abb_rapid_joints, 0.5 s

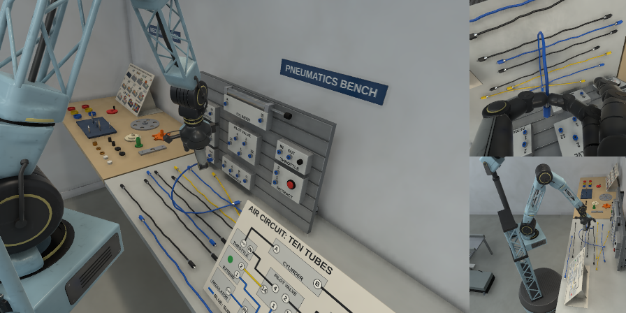R joints 26 21 15 129 -8 15 -42, 608 -108 249, 27 0 -96, 77 60 21, 0, tips 0 -12 159, 30 95 176, 0 9 161, -30 95 176. Torso joints 603. Base. Camera -202 -471 769, 84 25 -49, 31 -95 5
MoveAbsJ [25.8,21.5,14.7,129.1,-7.7,15.0,-42.2], vmax, fine, tool0;
g_MoveTo 0.0;
Set_thumb [0.0,-12.2,158.9];
Set_index [30.3,94.6,176.3];
Set_middle [0.0,8.8,160.6];
Set_ring [-30.3,94.7,176.1];
Set_torso [602.6];
Set_base [0.0,0.0,0.0];

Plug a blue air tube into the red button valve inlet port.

MoveAbsJ [32.7,38.8,18.5,120.2,-15.4,6.6,-54.3], vmax, fine, tool0;
Set_thumb [0.0,5.2,146.2];
Set_index [30.3,95.4,176.1];
Set_middle [0.0,-18.1,141.5];
Set_ring [-30.3,94.9,176.4];
Set_base [-0.1,0.0,0.0];
